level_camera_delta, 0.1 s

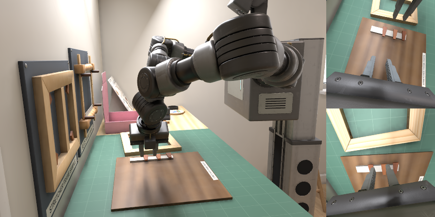R -40 305 958, -3 100 -9, 95 5 29, 29. L -55 292 774, -8 82 57, 99 0 14, 29. Base. Camera 388, 0 19 98, 100 3 0

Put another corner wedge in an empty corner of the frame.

R511498473492510494500 L500500500 B500500500
